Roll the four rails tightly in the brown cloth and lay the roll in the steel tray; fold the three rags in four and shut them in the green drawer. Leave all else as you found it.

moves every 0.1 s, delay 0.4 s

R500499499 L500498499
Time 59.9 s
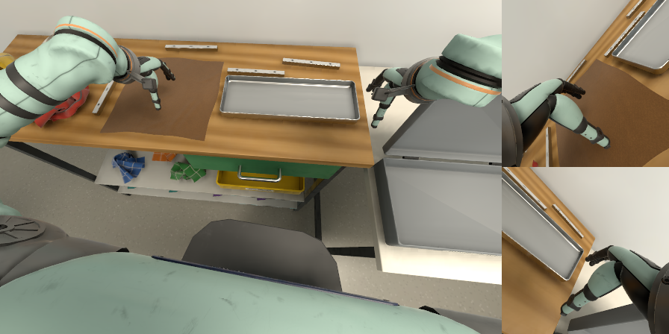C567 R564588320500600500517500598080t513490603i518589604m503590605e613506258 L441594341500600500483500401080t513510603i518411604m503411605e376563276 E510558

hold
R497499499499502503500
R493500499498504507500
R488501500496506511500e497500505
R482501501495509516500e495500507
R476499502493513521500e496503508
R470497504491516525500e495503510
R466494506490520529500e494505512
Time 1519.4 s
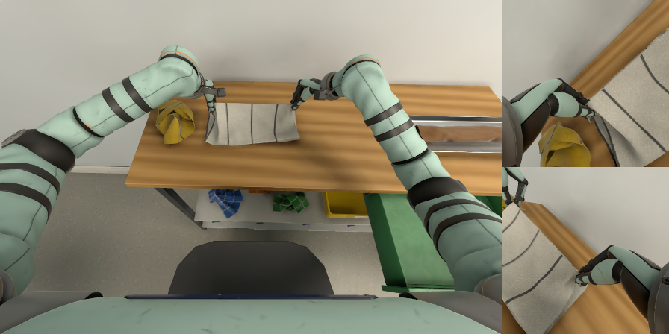C561 R532609358465594495469494595000t514537605i517544606m503538605e591593279 L470609356508599493497493400000t513463605i520457606m503462605e405574293 E500555

R500501501
R500498499501500500500
hold
hold
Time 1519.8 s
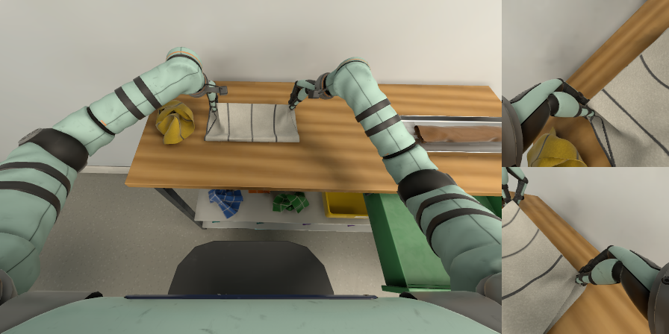C561 R532615364466594492469497595000t514537605i517544606m503538605e587593282 L470615362508599490497490401000t513463605i520457606m503462605e409576294 E500555

R500502501 L499502500501500500500
R500505504 L499505502502500500500
R499506504 L500505503502500500500
R499506504 L500505503502500500500
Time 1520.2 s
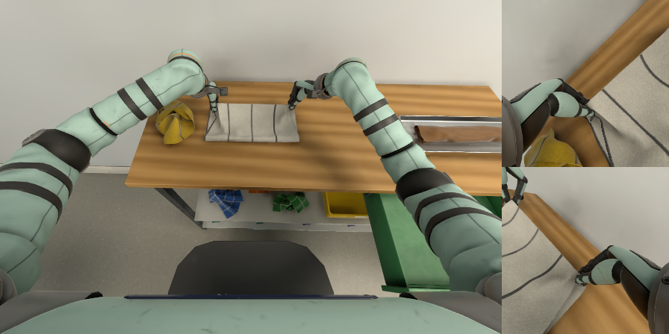C561 R532615364467594493469496595000t514537605i517544606m503538605e587593282 L470616363508599490497491400000t513463605i520457606m503462605e409576294 E500555

R500505504 L499505503503500500500
R500505504 L499505502
L499503500501500500500
hold
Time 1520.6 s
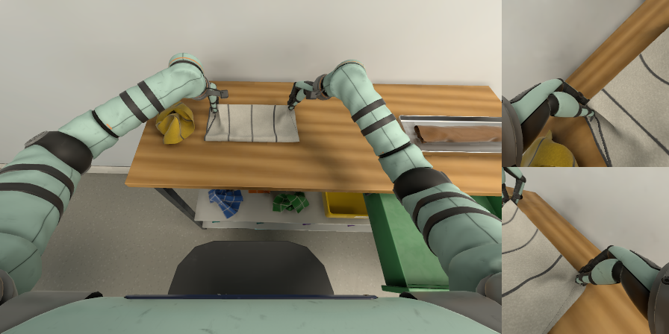C561 R532618366467594493469496595000t514537605i517544606m503538605e585593282 L470618364508599492497493400000t513463605i520457606m503462605e410577294 E500555

hold
R500499499502500500500 L500498500503500500500t503476490
R500499500504501500500t501518493i499486494m501497498 L500499500505500500500t502481493i496513495m501504498
R500498500505501501500t500504498i500496498m501504500 L500499500506500500500t501495497i498503498m500496499
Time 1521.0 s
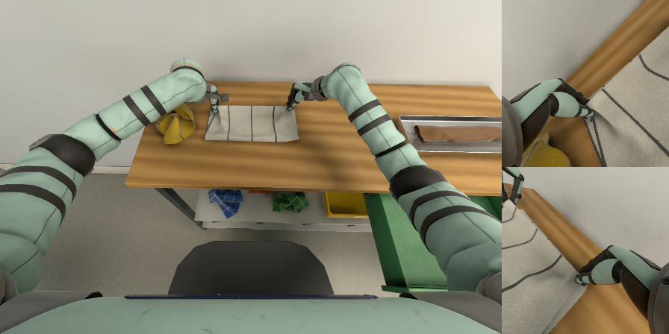C561 R531620368467594493469496595000t514537605i517544606m503538605e584593283 L470620365508600495497495400000t513463605i520457606m503462605e410579293 E500555

R500498500505501501500t499501499i500497499m501503500 L500499501506500500500t501498499i499503499m500497500
R500498503503501500500t499494499i500502499m500509500 L500499505505500500500t501505499i502497500m501492500
R500498507503501500500t499498499i500499499m501505501 L501499509504500499500t501503499i500502498m501495500
R500499508503501500500t499493498i500505498m501510500 L501499512503500499500t501509498i500496498m500489500
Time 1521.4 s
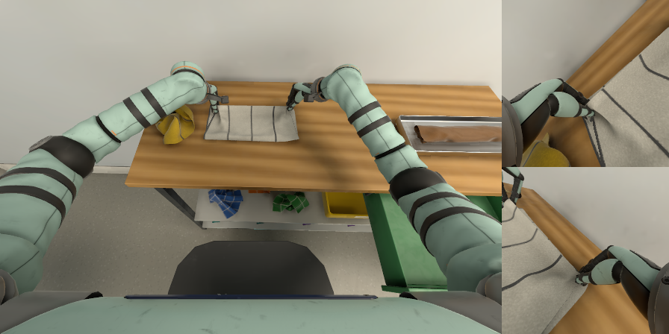C561 R531621368466594497470493595000t514537605i517545606m503539605e584594282 L470620365507600500497500400000t512463605i516455606m503462605e409580292 E500555

R500499508502501500500t500497499i500503499m500503500 L502499512503500500500t500505499i500499498m500495500
R500498508502501500500t500493500i500507500m500506500 L502498512503500500500t500509499i500493499m500493500
R501497508503501500500t500492501i500509501m500507500 L501497512503500500500t500509501i500491501m500493501
R501496508 L501496511t500507501
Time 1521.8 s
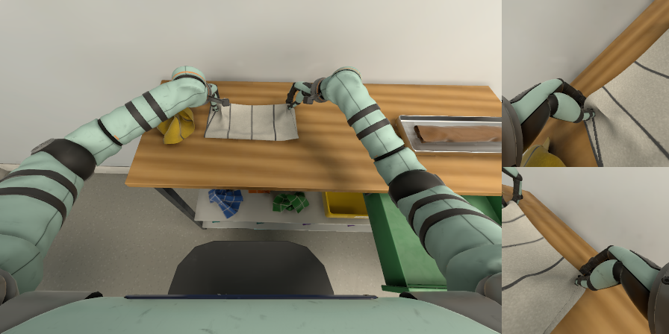C561 R532620371466594502471488595000t513533605i517546606m503546605e584595282 L470621368508600506497506400000t513466604i518454606m504456605e410580292 E500555

R501495508m500504500 L502496510m500496500
R501494508 L501495511501500500500
R501492508 L501493511
R503487505502499500500 L501487506502500499500
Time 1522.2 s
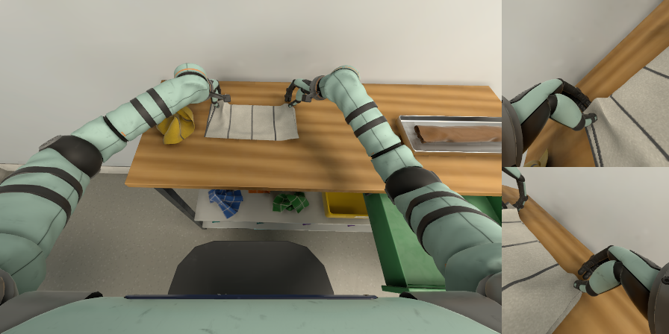C561 R532620375466594505472485595013t512526604i518552605m504553605e582594283 L471621374508599510497510401014t513475603i518448604m504447605e413580294 E500555

R504480500505497501500 L500480502504500498500
R504478497506495502500 L499476500505500498500
R505480498505495502500 L499478499505500498500e494493501
R503487499503497501500 L499486500
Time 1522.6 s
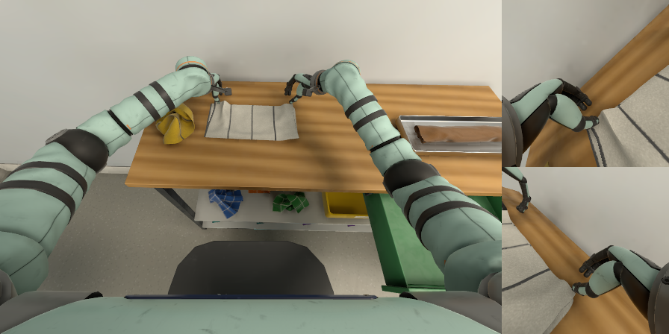C562 R532619379466594506472484595022t512522605i518557605m504556605e580591286 L471619380508599511497511401022t513478604i518444605m504443605e417578296 E500555

R500494499 L500495500
R500498499
hold
hold
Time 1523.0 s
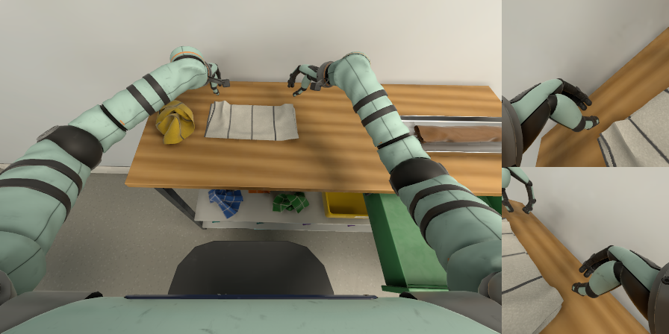C561 R534611379464593510467477591022t512522605i518557605m504556605e583590286 L471610381511598517497518402022t513479604i518444605m504443605e414576296 E500555

hold
R484497489500502501500t500498500i500501500m500502500 L497496497501507499500t500501500i500498500m500499500
R469497479500503501500i500502500 L494493496501515498500t500502500i500497500m500497500
R463496475501503501500t500497500i500502500m500503500e488517492 L493492495501517497500
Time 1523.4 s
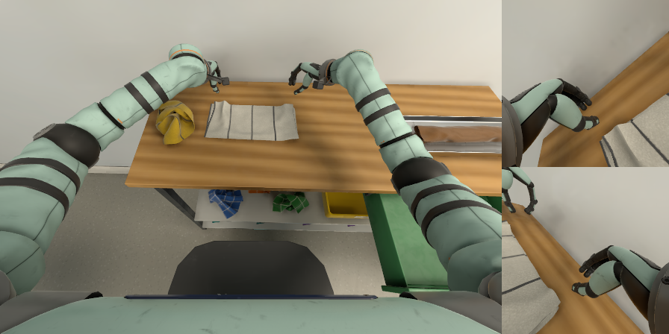C561 R534610379463592511466476591022t512522605i518557605m504556605e584590286 L471610381511598518497518402022t513479604i518444605m504443605e414575296 E500555

R463496474501503501500e485516492 L493491495501517497500t500502500i500498500m500497500
R464497475500503501500t500497500i500502500m500502500e484514494 L493491495501517497500t500502500i500498500
R465496476500502501500e482512495 L494491496501517498500t500503500i500497500m500498500
R465497476500502501500t501497500i500503500m500503500 L494492496501517498500t500503500m500498500
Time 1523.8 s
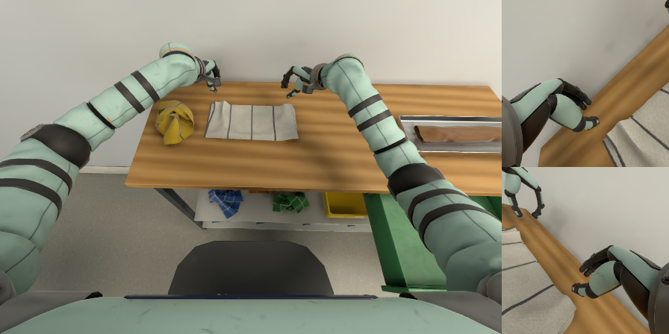C561 R526609374463592512469475592025t512521605i518558605m504558605e583592284 L470608380515597517484519403025t513480604i518442605m504442605e410574295 E500555

R464496475500503501500t501499500i500502500m500502500 L494491496502516497500t500503500i500498500m500498500
R464497475500503501500t500497500i500503500m500503500 L493492496501516497500t500503500i500498500m500498500
R466497477500503501500 L494492496501517498500i500498500m500498500
R470500481500502501500e483504498 L496494495501517498500
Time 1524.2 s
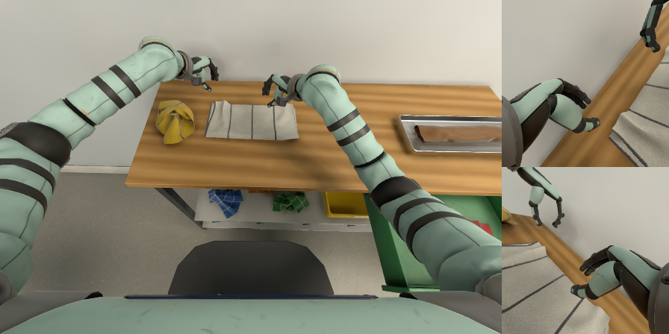C562 R510608363462591515474474593029t512518605i518560605m504560605e576599281 L468605379522597513460521411030t513482604i518439605m504439605e404571294 E500555

R475504486500502501500e491499502 L497497494500518497500t500501500i500499500m500499500
R478507489500503500500e494497504 L497498494499518497500m500499500
R478507489500503500500e493496505 L497497494499518498500t500501500i500499500m500499500
R477506488500503500500e492496506 L497497494499518498500
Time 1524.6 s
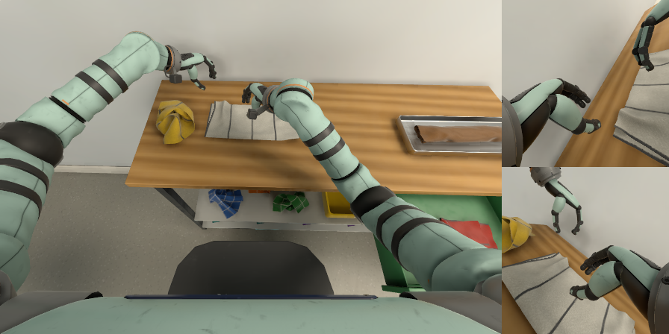C561 R493607353461591517479474594035t513515605i518563606m504563605e565605277 L465602377530595508438525426036t513485604i518436605m503436605e402570293 E500555

R477506488500503500500e491496506 L497497494499518497500t500501500m500499500
R478507489500503500500e490495506 L497497494499518497500
R478507489500503500500e489495506 L498497494499518498500t500501500i500499500m500499500
R478506488500503500500e487494506 L498498495499518498500
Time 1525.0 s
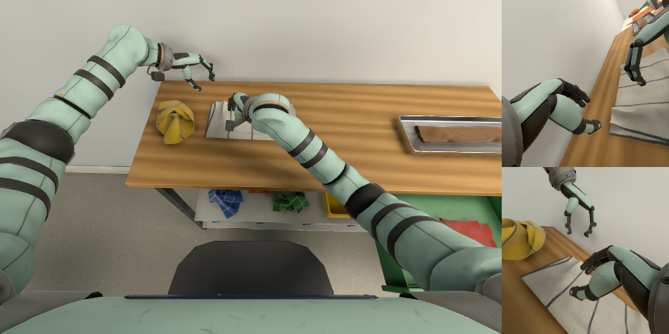C561 R484611349462591518483474595036t512515605i518563606m504564605e562604278 L463602375534594499423527443037t512486604i518436605m503436605e405571294 E500555

R480506488500503500500e488495505 L498497495499516498500
R487507488e493499501 L500497494500510500500
R495508488
R498509487
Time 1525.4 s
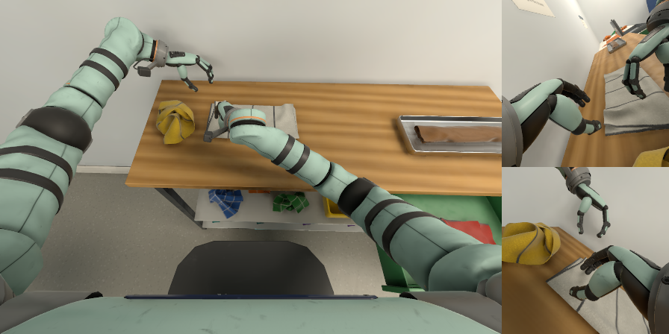C561 R474615344463591520488474596036t512515605i518563606m504564605e558602281 L462601373536592488411531466039t512486604i518435605m503435605e414568299 E500555

R499508488
R500504492 L501498497500500500500
R500500497
hold
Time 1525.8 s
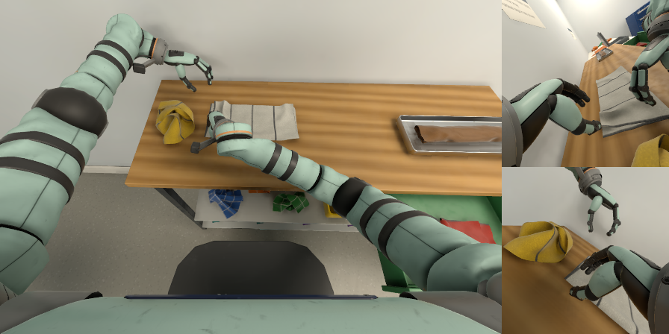C562 R468619339464591521490474596036t512515605i518563606m504564605e554603280 L461601372536592483408532477039t512487604i518435605m503434605e424562304 E500555

hold
hold
hold
hold
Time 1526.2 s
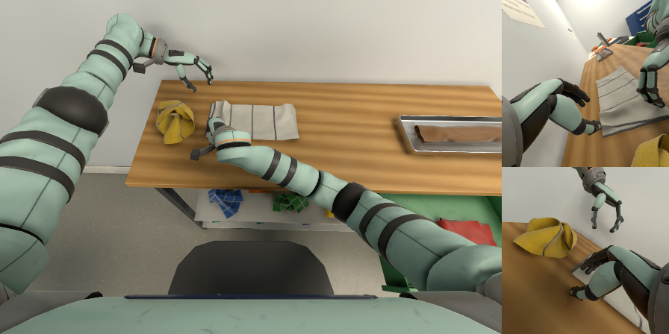C562 R468621337464591521490474596036t512515605i518563606m504564605e554604278 L461601372536592483408532477039t512487604i518435605m503434605e424562304 E500555

R502499499
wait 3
R500499503497501497500t500503500i500499500
R500499507494501494500t501507499i500496500m500498500
R499500509493501493500t501511498i500493499m500497499
